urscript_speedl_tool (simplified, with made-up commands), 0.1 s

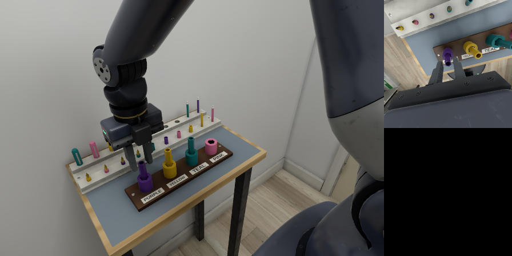R -124 354 387, 0 100 0, 79 0 61, 27. Base. Camera 434, -2 57 82, 100 3 0

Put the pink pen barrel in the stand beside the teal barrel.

speedl(in_tool([0.033, 0.028, -0.160, 0.00, 0.00, 0.00]), a=5)
rq_move(193)
set_base([0.000, 0.000, 0.00])
